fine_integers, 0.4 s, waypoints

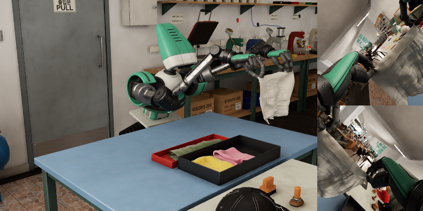R 786 -100 306, 61 1 -79, 76 27 59, 0, tips 16 43 122, 23 57 124, 6 56 124, -10 43 56, -22 42 51. L 789 125 308, 62 -2 -79, -74 31 -59, 0, tips 16 -43 122, 23 -57 124, 6 -56 124, -10 -43 56, -22 -42 51. Base. Camera 1668 -1438 555, -73 64 -23, 66 75 -1
78556,-9965,30640,15516,20452,5373,0,1612,4347,12185,2329,5651,12443,579,5574,12368,-1006,4332,5582,-2208,4216,5095,78854,12474,30829,-14984,20827,-5437,0,1558,-4253,12195,2323,-5744,12439,604,-5601,12379,-1042,-4330,5599,-2187,-4178,5066,0,0,0

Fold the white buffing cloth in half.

78553,-9979,30632,15518,20453,5367,0,1621,5147,11874,2264,5224,12317,567,5173,12168,-1015,4356,5559,-2173,4220,5109,78852,12500,30828,-14991,20826,-5437,0,1607,-5045,11892,2218,-5136,12225,549,-5265,12259,-975,-4303,5572,-2128,-4149,5127,0,2,1
